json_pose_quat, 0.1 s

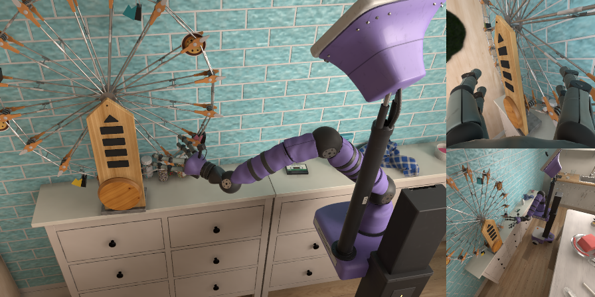R 244 737 586, 64 75 14, 77 -63 -10, 126, tips 18 -74 146, 18 74 147, -18 74 146, -18 -74 147. Camera -872 765 1454, 77 -15 -61, -18 -98 2
{"arm": {"position": [0.244, 0.737, 0.586], "rotation": [0.351, -0.610, -0.244, -0.666], "gripper": 0.126, "thumb": [0.018, -0.074, 0.146], "index": [0.018, 0.074, 0.147], "middle": [-0.018, 0.074, 0.146], "ring": [-0.018, -0.074, 0.147]}}

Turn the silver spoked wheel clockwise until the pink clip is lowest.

{"arm": {"position": [0.241, 0.719, 0.636], "rotation": [0.372, -0.594, -0.222, -0.678], "thumb": [0.018, -0.075, 0.147], "middle": [-0.018, 0.074, 0.147]}}
